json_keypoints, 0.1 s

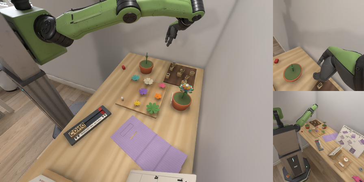R 470 -539 204, -20 20 -96, 83 56 -6, 19, tips 15 23 124, 16 71 125, 6 43 74, -10 40 66. Base. Camera -218 -789 565, 56 38 -74, 56 -83 -1
{"arm": {"points": [494.4, -563.0, 319.4, 453.6, -550.4, 205.6, 486.2, -528.3, 203.2], "thumb": [14.5, 22.8, 124.2], "index": [15.5, 71.3, 125.2], "middle": [6.4, 43.2, 74.2], "ring": [-9.9, 40.2, 66.0]}, "base": [0.0, 0.0, 0.000]}

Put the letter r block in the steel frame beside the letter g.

{"arm": {"points": [495.3, -562.9, 319.0, 454.6, -550.2, 205.1, 487.1, -528.2, 202.7], "thumb": [14.7, 23.0, 124.2], "index": [15.4, 71.1, 125.2], "middle": [6.2, 43.4, 74.5], "ring": [-9.9, 40.3, 65.4]}, "base": [18.2, 0.0, -0.003]}
